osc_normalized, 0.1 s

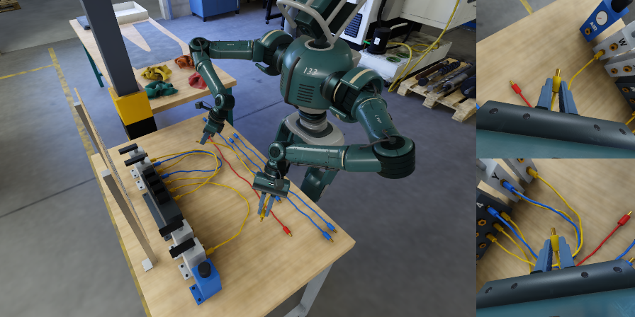R 453 -167 131, 43 -24 -87, -65 -75 -11, 14. L 462 265 132, 45 24 -86, 64 -76 12, 14. Base. Camera 796 648 870, -38 -60 -70, -83 55 -2

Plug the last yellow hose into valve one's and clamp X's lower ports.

[0.091, 0.108, -0.015, 0.017, -0.009, 0.112, 1.00, 0.087, -0.060, -0.017, -0.017, -0.003, -0.112, 1.00, 0.000, 0.000, 0.000]
